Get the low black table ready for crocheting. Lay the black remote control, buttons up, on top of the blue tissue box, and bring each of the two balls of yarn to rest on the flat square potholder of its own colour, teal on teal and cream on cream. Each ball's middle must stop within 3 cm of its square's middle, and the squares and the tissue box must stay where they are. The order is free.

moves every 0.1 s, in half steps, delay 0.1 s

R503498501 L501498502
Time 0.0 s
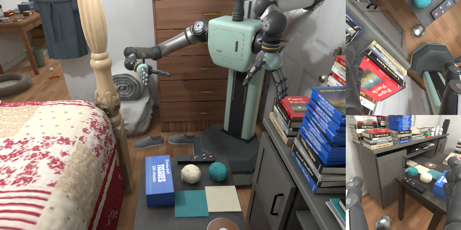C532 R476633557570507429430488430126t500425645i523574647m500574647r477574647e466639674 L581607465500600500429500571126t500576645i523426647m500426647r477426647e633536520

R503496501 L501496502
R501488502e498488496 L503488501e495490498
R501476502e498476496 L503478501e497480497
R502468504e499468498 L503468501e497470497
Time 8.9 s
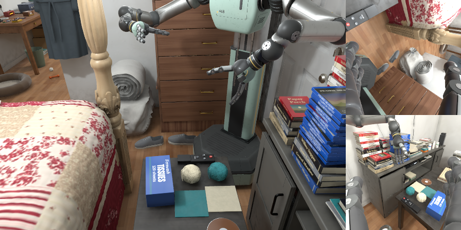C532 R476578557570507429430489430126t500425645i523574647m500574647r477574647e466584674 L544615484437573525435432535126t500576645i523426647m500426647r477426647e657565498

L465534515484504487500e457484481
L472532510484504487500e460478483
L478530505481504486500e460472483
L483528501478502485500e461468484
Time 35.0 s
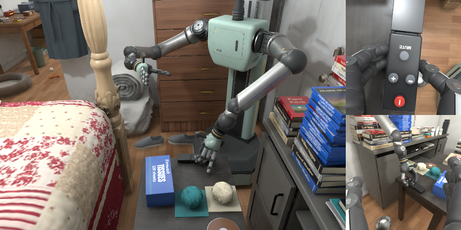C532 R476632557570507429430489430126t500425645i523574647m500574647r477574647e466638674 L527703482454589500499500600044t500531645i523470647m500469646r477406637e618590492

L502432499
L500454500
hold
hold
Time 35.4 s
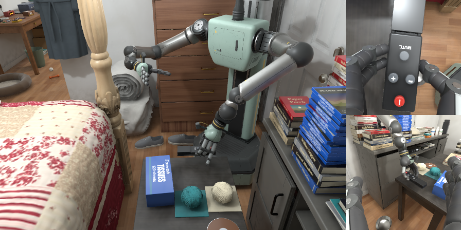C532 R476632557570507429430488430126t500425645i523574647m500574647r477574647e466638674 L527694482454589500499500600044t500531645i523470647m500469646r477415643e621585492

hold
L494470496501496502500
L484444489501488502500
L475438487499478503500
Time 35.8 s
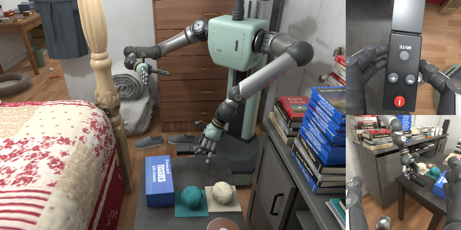C532 R476632557570507429430488430126t500425645i523574647m500574647r477574647e466638674 L525688481453588498495500600044t500531645i523470647m500469646r477416643e622582493

L469446485498468501500
L462454477498464501500
L453464472499466503500e456502504
L451480471501466502500e449518503
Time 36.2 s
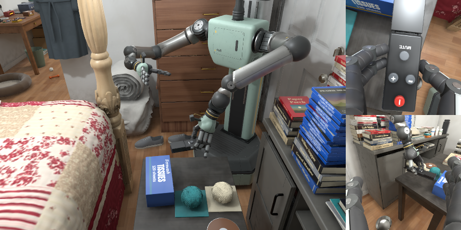C532 R476632557570507429430488430126t500425645i523574647m500574647r477574647e466638674 L516679476454588486470500596044t500531645i523470647m500469646r477416643e616579494

L448490470499464503500e437520505
L448496470498464501500
L448496470498464501500
L448496470499464503500
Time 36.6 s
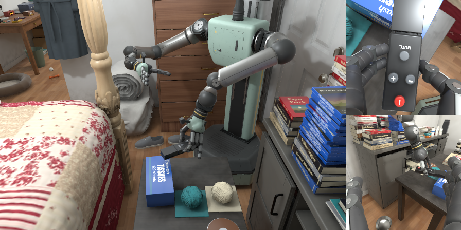C532 R476632557570507429430489430126t500425645i523574647m500574647r477574647e466638674 L505678468460588474446500584044t500531645i523470647m500469646r477416643e602583496

L445496469499464503500
L444498467498466501500
L445498469496466502500
L445502469497464503500
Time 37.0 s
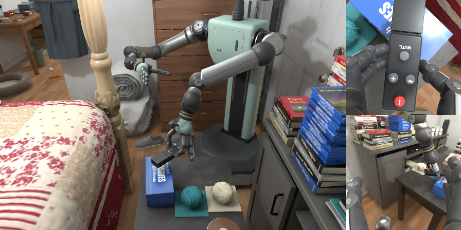C532 R476632557570507429430488430126t500425645i523574647m500574647r477574647e466638674 L492678461468587464425500566044t500531645i523470647m500469646r477416643e584587503

L450508469499466503500
L458526473498474501500
L469540479498484501500
L484540487498492501500
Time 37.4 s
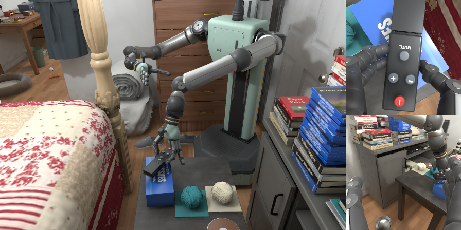C532 R476632557570507429430489430126t500425645i523574647m500574647r477574647e466638674 L482684455475587458413499550044t500531645i523470647m500469646r477416643e565599517

L497532493t500480494i500517495m500517496r500496498
L504516498t500493499i500506499m500506499r500499499
Lt500501500i500499500m500499500r500501500
L504496500
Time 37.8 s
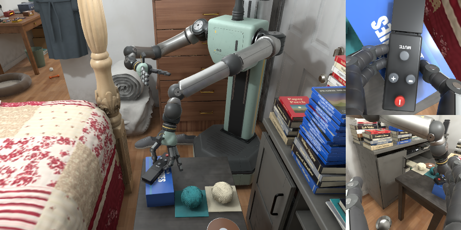C532 R476632557570507429430488430126t500425645i523574647m500574647r477574647e466638674 L481689454475587457413499549046t500532645i523469647m500468646r477415642e562604520

Lm500499500r500500501
Lt500500499i500499500r500498499
Lt500503500i500497500m500497500r500496498
Lt500504500i500496500m500496500
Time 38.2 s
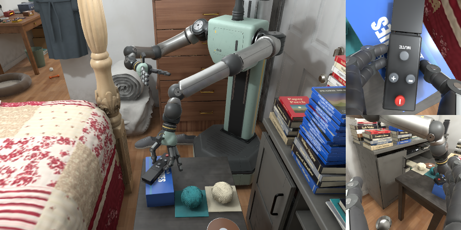C532 R476632557570507429430488430126t500425645i523574647m500574647r477574647e466638674 L481689454475587457413499549050t500534645i523467647m500466646r477414642e562604520

Lt500504500
Lt500502500m500499500r500493495
Lt500502500r500492494
Lt500505500i500496500m500496500r500489492
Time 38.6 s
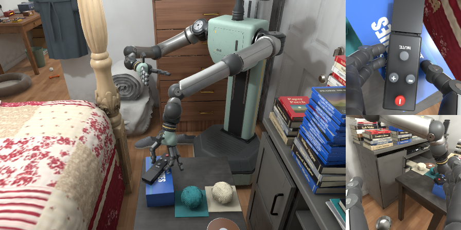C532 R476632557570507429430488430126t500425645i523574647m500574647r477574647e466638674 L481688454475587457413499549055t500537645i523464647m500464646r477407637e562604520

Lt500506500i500495500m500495500
Lr500493494
hold
hold
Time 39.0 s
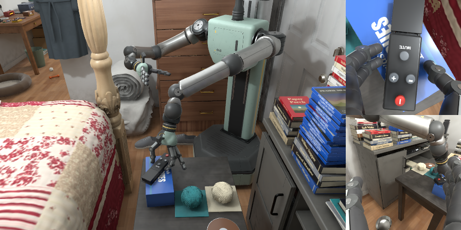C532 R476632557570507429430488430126t500425645i523574647m500574647r477574647e466638674 L481688454475587457413499549065t500542645i523460647m500459646r477399630e562604520

hold
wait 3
L508496503
hold
hold
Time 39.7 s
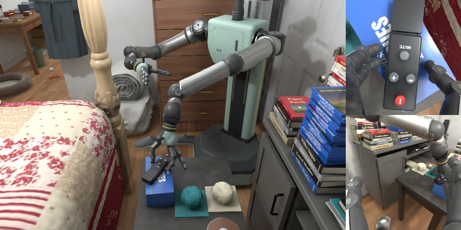C532 R476632557570507429430488430126t500425645i523574647m500574647r477574647e466638674 L482688454475587457413499549066t500542645i523459647m500459646r477398629e563603519

hold
L508480509t500501500i500499499m500499500
L515458520t500503500i500497499m500497500
L521440528i500497500
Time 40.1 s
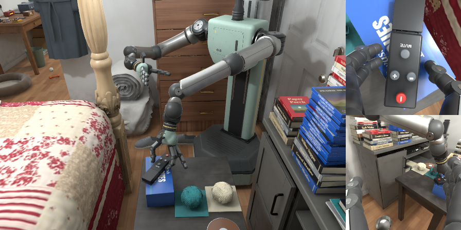C532 R476632557570507429430489430126t500425645i523574647m500574647r477574647e466638674 L482686455475587457413499549066t500543645i523459646m500459646r477398629e566599515

L526434539500500500500
L528436545
L529442546
L527450543
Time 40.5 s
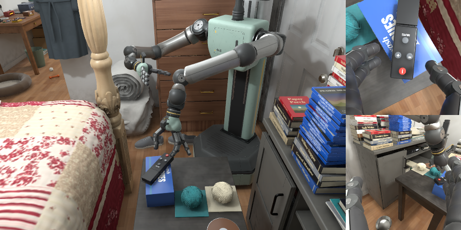C532 R476632557570507429430488430126t500425645i523574647m500574647r477574647e466638674 L487672464475587457413499549071t500545645i523456647m500457646r477398629e576586509

L523462534
L512480519
hold
hold
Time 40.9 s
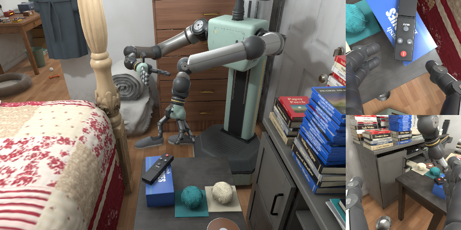C532 R476632557570507429430488430126t500425645i523574647m500574647r477574647e466638674 L491666470475587457413499549071t500545645i523456647m500457646r477398629e579581508

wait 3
L502498499
hold
L502500499
hold
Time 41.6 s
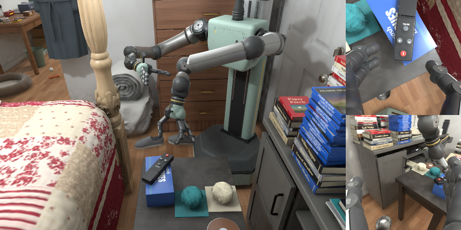C532 R476632557570507429430488430126t500425645i523574647m500574647r477574647e466638674 L491666469475587457413500549071t500545645i523456647m500457646r477398629e579582508

hold
hold
hold
hold
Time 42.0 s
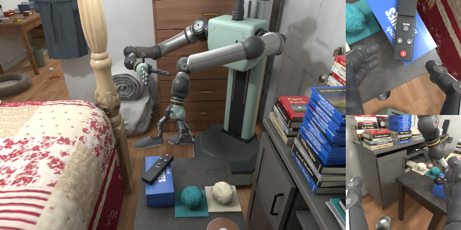C532 R476632557570507429430488430126t500425645i523574647m500574647r477574647e466638674 L491666469475587457413500549071t500545645i523456647m500457646r477398629e579582508

hold
hold
hold
hold
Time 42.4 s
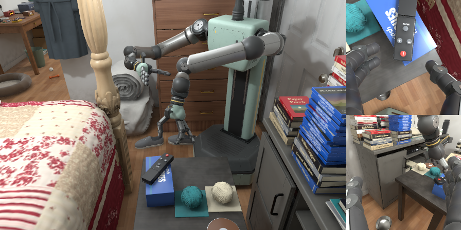C532 R476632557570507429430488430126t500425645i523574647m500574647r477574647e466638674 L491666469475587457413500549071t500545645i523456647m500457646r477398629e579582508

done
